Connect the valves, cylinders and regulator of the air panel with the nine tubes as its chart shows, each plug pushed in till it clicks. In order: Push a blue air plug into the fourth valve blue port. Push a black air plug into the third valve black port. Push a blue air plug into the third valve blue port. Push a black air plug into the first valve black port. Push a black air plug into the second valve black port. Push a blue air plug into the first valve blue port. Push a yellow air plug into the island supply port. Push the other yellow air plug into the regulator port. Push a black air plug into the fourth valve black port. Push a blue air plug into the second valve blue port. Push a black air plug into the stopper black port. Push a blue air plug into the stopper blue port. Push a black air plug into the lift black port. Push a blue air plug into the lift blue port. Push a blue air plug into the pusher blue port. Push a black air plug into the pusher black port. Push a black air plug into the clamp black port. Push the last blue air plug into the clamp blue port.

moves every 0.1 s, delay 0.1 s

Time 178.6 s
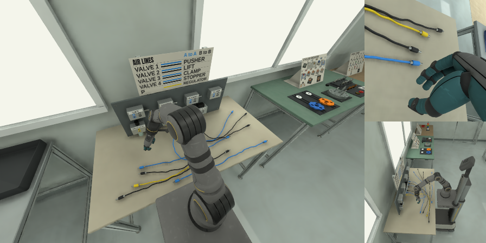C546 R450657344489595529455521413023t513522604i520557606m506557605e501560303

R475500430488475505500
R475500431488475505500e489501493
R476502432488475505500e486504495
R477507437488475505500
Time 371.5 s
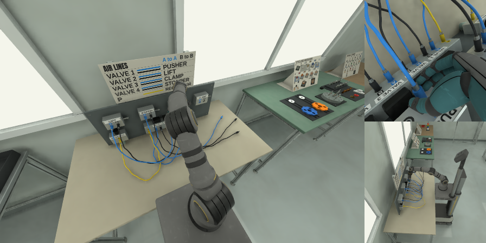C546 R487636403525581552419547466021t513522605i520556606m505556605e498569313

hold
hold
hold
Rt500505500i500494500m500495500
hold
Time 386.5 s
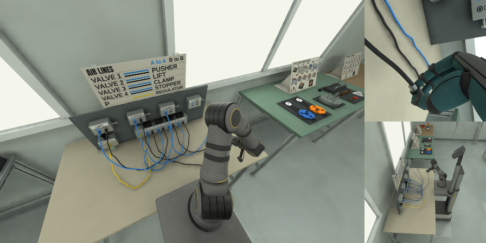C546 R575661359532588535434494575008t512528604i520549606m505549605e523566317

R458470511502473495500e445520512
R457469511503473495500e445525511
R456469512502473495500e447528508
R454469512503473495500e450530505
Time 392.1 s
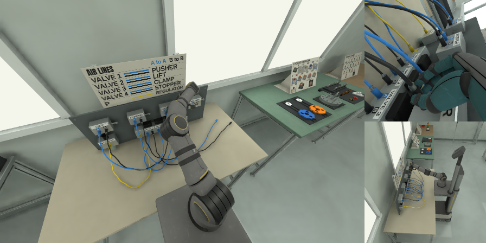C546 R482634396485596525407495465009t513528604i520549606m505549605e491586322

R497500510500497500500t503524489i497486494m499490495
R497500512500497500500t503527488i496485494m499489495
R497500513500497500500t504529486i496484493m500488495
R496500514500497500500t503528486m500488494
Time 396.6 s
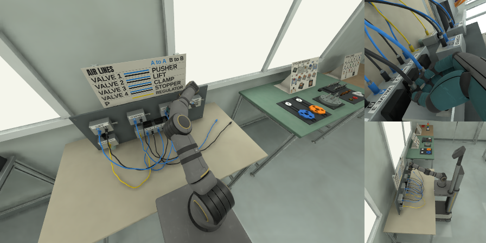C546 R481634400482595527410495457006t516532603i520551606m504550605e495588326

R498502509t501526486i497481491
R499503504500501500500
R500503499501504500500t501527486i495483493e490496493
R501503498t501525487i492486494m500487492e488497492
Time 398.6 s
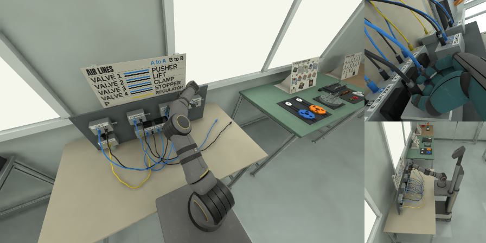C546 R482634399482594528409495459018t512524604i520557605m505551603e493587324

Rm500505501
Rm500496499
Rm500494499
R500500500
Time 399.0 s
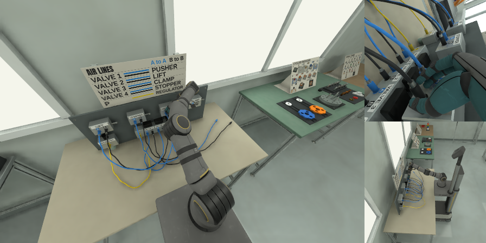C546 R482635399483595528409495459023t512522604i520556606m505560606e493588324

hold
hold
R501501498500501500500
R502502496500502500500
R502502495
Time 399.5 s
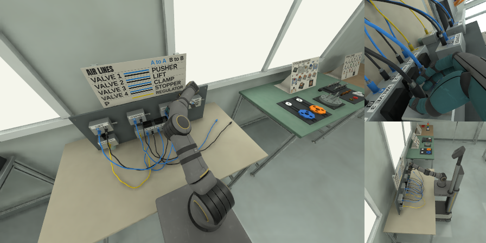C546 R482635399483595528409495460021t512522604i520556606m506556606e493587323

hold
R501500498500501500500
hold
hold
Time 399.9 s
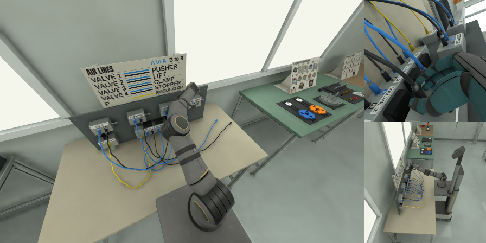C546 R482635398483595528408495461021t512522604i520556606m506556606e492587323

hold
Rt500502500i500496500m500496500
Rt500504500i500494500m500494500
Rt500504500i500494500
Rt500504500i500494499m500494499
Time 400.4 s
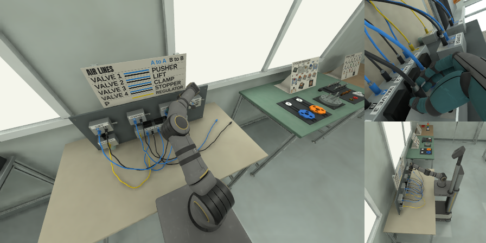C546 R482635398483595528408495462015t513525604i520552606m506552606e492586322

Rt500504500i500498499m500499499
Rt501504499i499496499m500497499
R501500501t502516494i498491497m499491496
Rt503525488i497486494m499486493
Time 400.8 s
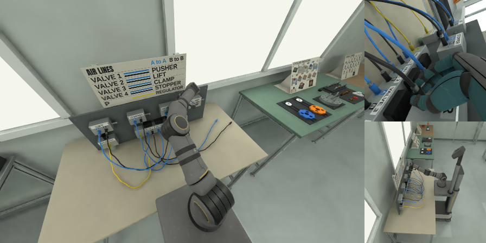C546 R482635398483595528408495462010t513527604i520550605m506551606e492587323

Rt503528486i497484493m499484492
R500499502
R500498503i496485494
R499498504500498500500t504527487
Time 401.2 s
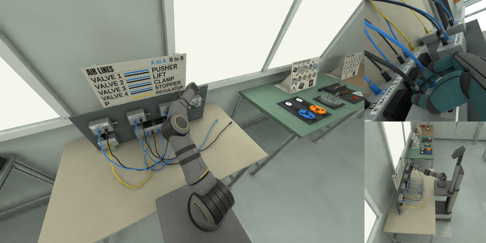C546 R482635398483595528408495462008t513529604i522548605m509550605e492587323

R499498507500497500500i495486494m495484492
R498499509500496500500
R498499511501496500500
hold
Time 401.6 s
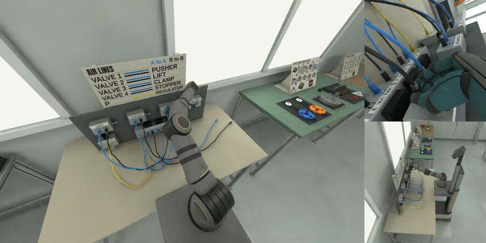C546 R481635399482595527409495458008t516529604i522550606m507550605e494588325

R499500508
R500501503501501501500
R501501499500504501500
R502501495
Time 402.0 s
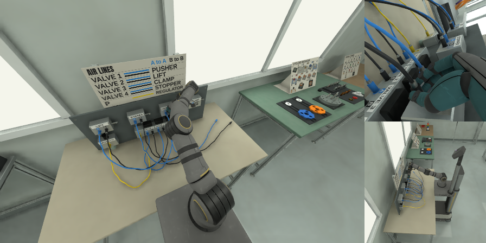C546 R481635400482594527410495458008t517530603i522550606m507550605e494588325

R503501493500503500500
hold
R503500495
hold
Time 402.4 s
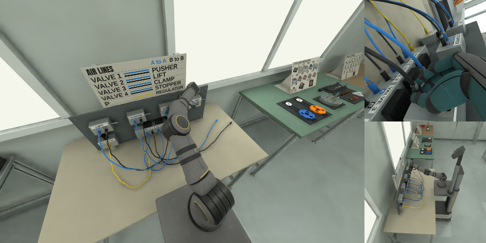C547 R482635398482594528408495460008t514529604i521550606m506550605e493586322

Rt504527486m498485492
hold
hold
R502499497t502515495i498492497m500492497
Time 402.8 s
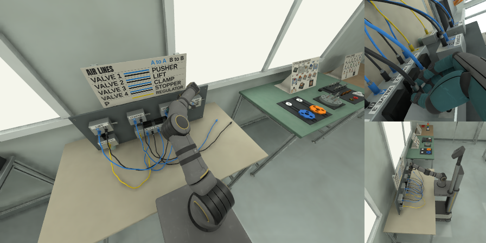C547 R482635397482594528408495460008t514529603i521549606m505550605e492586322

Rt501500500i499500500m501500500
Rt501499500i500501500m501501500
Rt501499500i500502500m501501500
Rt501498500i500503500m500501500
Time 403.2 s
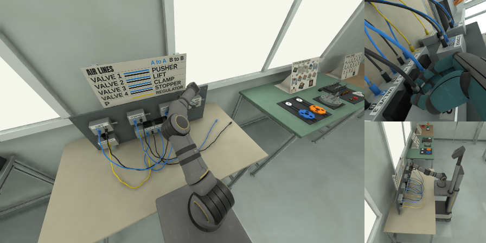C546 R482635397482594528408495460012t514527604i521551606m506553606e492586322

Rt500497500i500503500m500502499
Rt500494500i500507500m500506499
Rt499496500i499505499m500505499
Ri499503500m500503500
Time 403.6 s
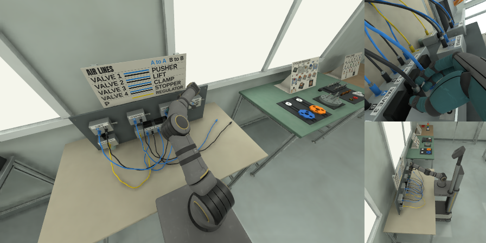C546 R482635397483594528408495460021t513523604i521557605m506557605e492586322

hold
R501498499
R502495498
R504490494t500499501
R507483488
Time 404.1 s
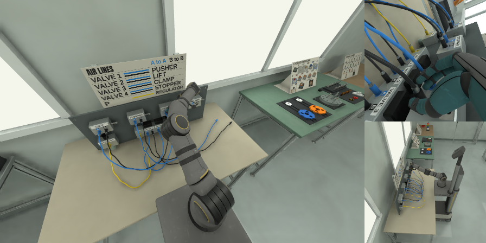C546 R483634396483594528408495460023t513522604i520557606m506558605e492585322

R510476481500501500500e498477484
R513470475500503500500e499468477
R517468477500508500500e503463473
R520470484499514501500e506466475
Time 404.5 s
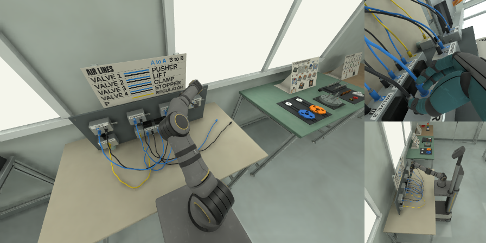C546 R487625390484594529407495464024t513521605i520557606m506558605e492577316

R527476494499520501500
R535484502499523501500
R542489508499525501500
R547493511500526501500
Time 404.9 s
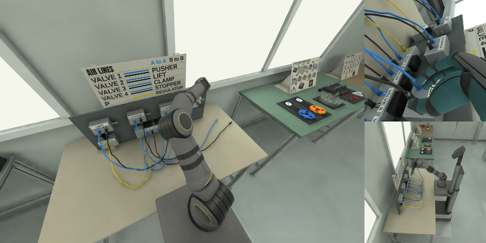C546 R497620390490594531401493487024t513521605i520557606m506558605e494570311

R549495512500527501500e508496501
R549495512500527501500e507498502
R549496512500527501500e506499503
R549497512500527501500e507500504
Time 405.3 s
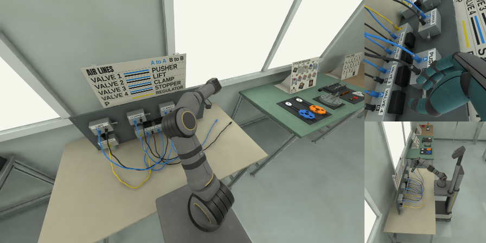C546 R510619393497594533401492512024t513521605i520557606m506558605e497569312

R549498512500527501500
R549499512500527501500
R549499513500527500500
R549499513500527500500
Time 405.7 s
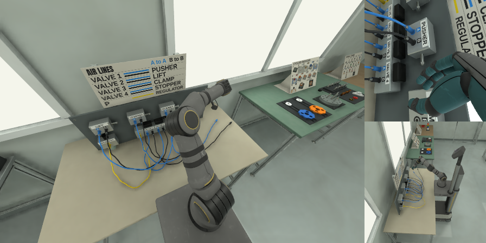C546 R525618397505594533408491539024t513521605i520557606m506558605e499569313

R548499513500527500500e507506510
R547500512500526501500e507507511
R541500511500523501500
R533500509500518501500
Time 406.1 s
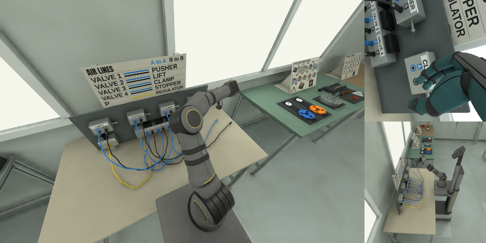C546 R540618400513595530422491562024t513521605i520557606m506558605e502571316

R522500506500512500500
R512500503500507500500
hold
R502499501
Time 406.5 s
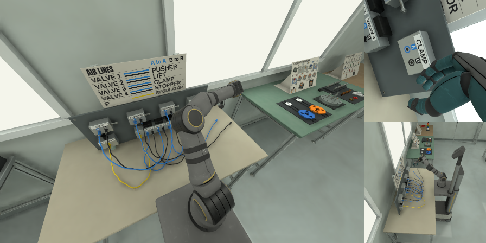C546 R545618401515595528429491570024t513521605i520557606m506558605e503571318

hold
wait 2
B500496500
B500485500
B500469500
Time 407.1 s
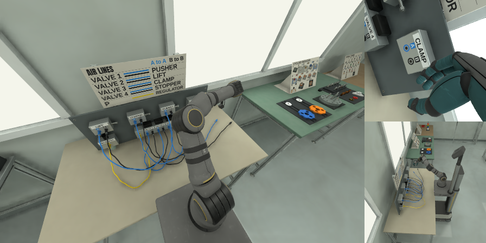C546 R546618402516595528430491570024t513521605i520557606m506558605e505571318

B499454500
B499444500
B499440500
B500442501
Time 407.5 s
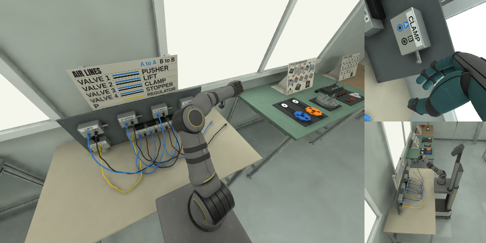C546 R546618402516595528430491571024t513521605i520557606m506558605e506571319

B500450501
B500463500
B500479500
hold
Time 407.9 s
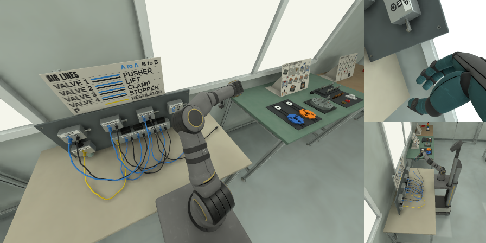C547 R545618402515595528430491570024t513521605i520557606m506558605e502572317

hold
hold
R501500500
hold
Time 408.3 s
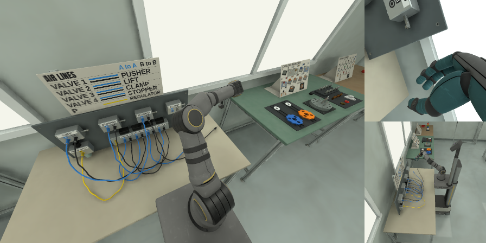C546 R545618402516595528430491570024t513521605i520557606m506558605e503571318

hold
R500501500
R503507501
R506517502
R513534505
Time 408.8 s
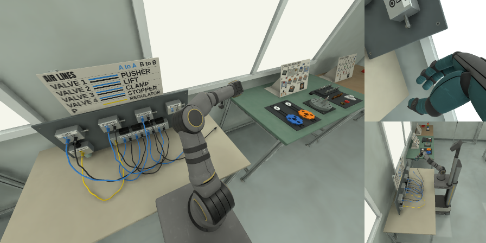C546 R546619402516595528430491570024t513521605i520557606m506558605e503572318

R519551507e511520520
R524565508e515527525
R526572509e518533527
R527575509e521536527
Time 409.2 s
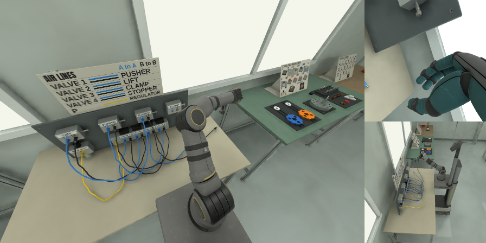C546 R552637404515595528430491570024t513521605i520557606m506558605e507579325

R528576509e524540526
R528576509501500500500e527542524
R527575508e528544521
R523571507
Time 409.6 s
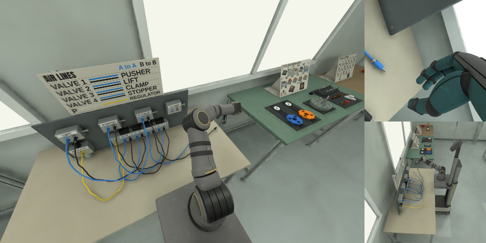C546 R559657407515595528429491570024t513521605i520557606m506558605e515591332

R518565506
R512551504
R507535502
R503519500
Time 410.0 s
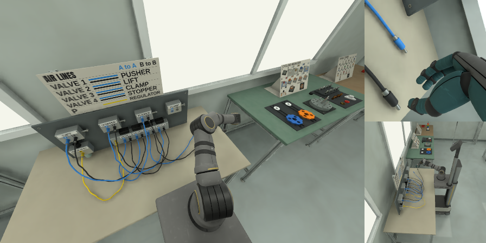C546 R565676408515595529429490570024t513521605i520557606m506558605e522602336

R500509500
hold
hold
R500500500
